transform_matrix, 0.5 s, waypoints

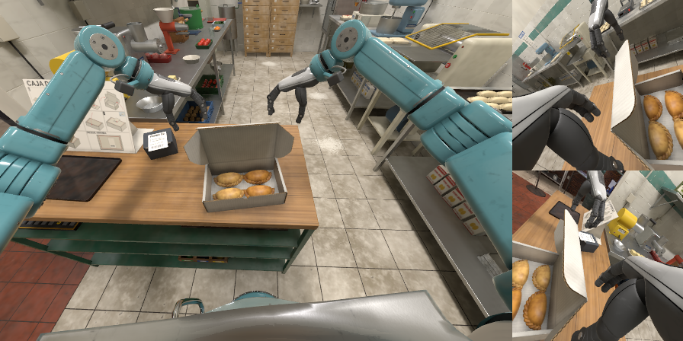R 583 -136 270, -4 9 -99, 54 84 5, 75, tips 15 2 124, 21 92 125, 4 92 125. L 580 149 269, -5 -9 -99, -55 83 -5, 75, tips 15 -2 124, 21 -92 126, 4 -92 125. Base. Camera 121 -7 558, 65 -6 -76, -9 -100 0
right matrix: -0.843 0.535 -0.044 0.583 0.530 0.843 0.091 -0.136 0.086 0.053 -0.995 0.270; gripper: 0.075; thumb: 0.015 0.002 0.124; index: 0.021 0.092 0.125; middle: 0.004 0.092 0.125
left matrix: -0.831 -0.554 -0.046 0.580 -0.549 0.831 -0.094 0.149 0.090 -0.052 -0.995 0.269; gripper: 0.075; thumb: 0.015 -0.002 0.124; index: 0.021 -0.092 0.126; middle: 0.004 -0.092 0.125
base: 0.000 0.000 0.000

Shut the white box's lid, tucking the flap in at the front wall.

right matrix: -0.915 0.404 -0.023 0.593 0.403 0.915 0.030 -0.127 0.034 0.018 -0.999 0.270; middle: 0.004 0.091 0.125
left matrix: -0.907 -0.421 -0.024 0.590 -0.420 0.907 -0.035 0.140 0.037 -0.022 -0.999 0.269; index: 0.021 -0.092 0.125
